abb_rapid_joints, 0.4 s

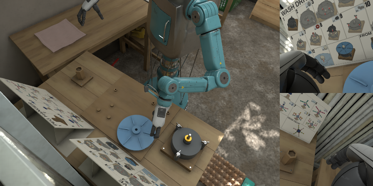R joints 123 44 -110 124 68 -72 84, 475 -158 311, 0 0 -100, 100 0 0, 96, tips 15 -12 123, 21 106 124, 4 106 125. L joints 7 46 6 110 19 -86 66, 452 492 130, 13 -9 -99, -55 -84 1, 58, tips 15 -11 124, 21 -83 125, 4 -85 125. Torso joints 333. Camera 709 821 973, -28 -51 -81, -88 48 1
T_ROB_R: MoveAbsJ [123.3,44.1,-110.2,123.8,68.2,-72.2,84.4], vmax, fine, tool0;
T_ROB_R: g_MoveTo 96.0;
T_ROB_R: Set_thumb [15.0,-12.0,123.1];
T_ROB_R: Set_index [21.2,105.6,124.3];
T_ROB_R: Set_middle [4.0,106.3,125.3];
T_ROB_L: MoveAbsJ [7.0,46.3,6.3,110.3,19.0,-86.5,66.4], vmax, fine, tool0;
T_ROB_L: g_MoveTo 58.3;
T_ROB_L: Set_thumb [14.9,-10.7,124.3];
T_ROB_L: Set_index [21.2,-83.3,125.4];
T_ROB_L: Set_middle [4.1,-84.8,125.3];
Set_torso [333.3];

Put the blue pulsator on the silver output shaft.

T_ROB_R: MoveAbsJ [123.3,44.2,-110.2,123.8,68.2,-72.1,84.4], vmax, fine, tool0;
T_ROB_L: MoveAbsJ [21.7,39.1,-12.3,99.4,8.2,-87.1,64.5], vmax, fine, tool0;
T_ROB_L: g_MoveTo 58.2;
T_ROB_L: Set_thumb [14.5,-10.4,124.3];
T_ROB_L: Set_index [21.3,-83.4,125.3];
T_ROB_L: Set_middle [4.1,-83.1,125.3];
